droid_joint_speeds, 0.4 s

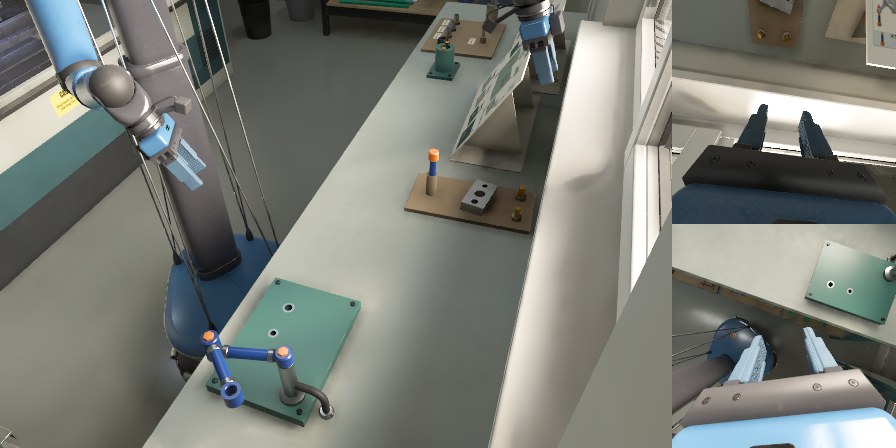R joints 2 -16 129 21 -95 125, 392 -146 254, 30 35 -89, 84 -53 8, 54. L joints 27 51 52 0 -81 0, 710 534 344, 33 17 -93, -46 89 0, 44. Torso joints 845. Base. Camera 1268 -425 886, -61 42 -67, 62 78 -6

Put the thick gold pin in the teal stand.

[0.01, 0.01, -0.01, 0.00, 0.00, -0.01, 0.43, 0.00, 0.00, -0.01, 0.00, 0.00, 0.00, 0.53, 0.000, -0.002, 0.007, -0.049]
